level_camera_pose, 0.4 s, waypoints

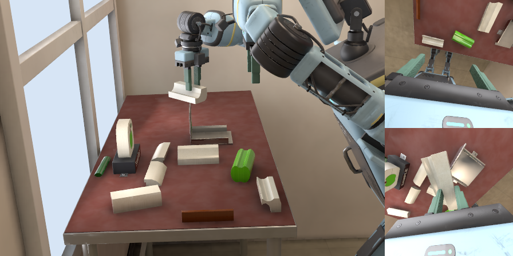R -20 464 1675, -2 100 -1, 72 2 69, 28. L 145 346 1348, 0 100 0, 1 0 100, 110. Base. Camera 1556, -2 34 94, 100 5 0
R495616669498600499572502569028 L536586587500600500501500600110 B500500500

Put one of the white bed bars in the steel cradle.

R510614684498600497524503597000 L536587587
